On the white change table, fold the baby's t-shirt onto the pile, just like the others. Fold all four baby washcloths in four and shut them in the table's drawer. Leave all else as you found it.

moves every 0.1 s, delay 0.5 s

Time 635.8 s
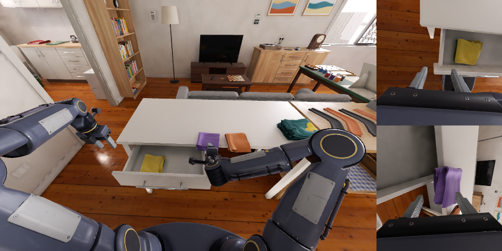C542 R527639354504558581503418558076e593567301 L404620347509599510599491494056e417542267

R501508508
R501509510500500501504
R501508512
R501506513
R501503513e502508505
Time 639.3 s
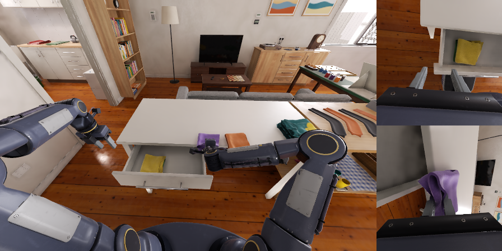C542 R529643370505557582503418557017e593573306 L404620347509599510599491494056e417542267

R501501499500500500494
hold
hold
hold
hold
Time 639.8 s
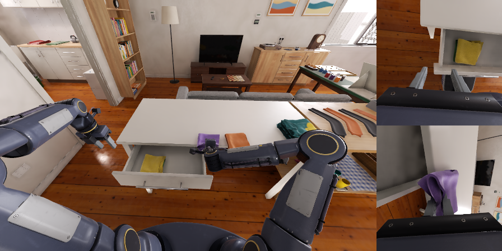C542 R528643370505557582504418557012e593573306 L404620347509599510599491494056e417542267

R500495499497500500500
R500488499494500500500
R501482500491500500500
R501478500490500500500e502486485
R500479498489500501500
R500480498488500501500
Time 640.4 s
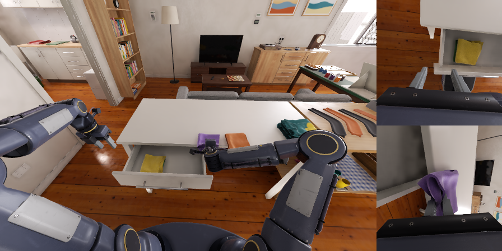C542 R529642369505558581504418558012e593573305 L404620347509599510599491494056e417542267

R500481498487500501500
R499483497486500501500
R499484497486500501500
R499484497485500500500
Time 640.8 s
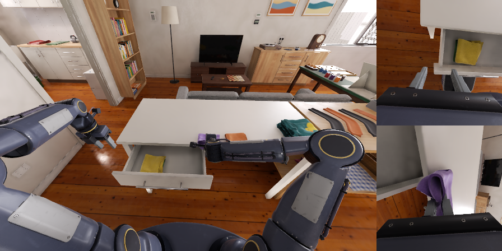C542 R529635370505567574504426567012e594566299 L404620347509599510599491494056e417542267

R499486496485500500500
R499487496486501501500
R499487495488505503500
R498486494490509503500
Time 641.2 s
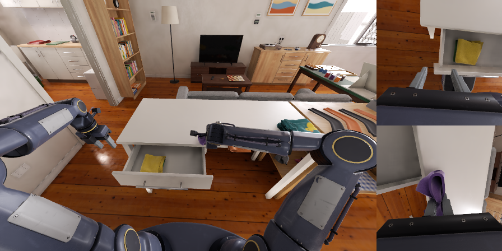C542 R528627369504581559505441581012e593563297 L404620347509599510599491494056e417542267

R496486494491510503500e491502509
R496487493491510504500
R495489493491511504500
R495490492491511503500
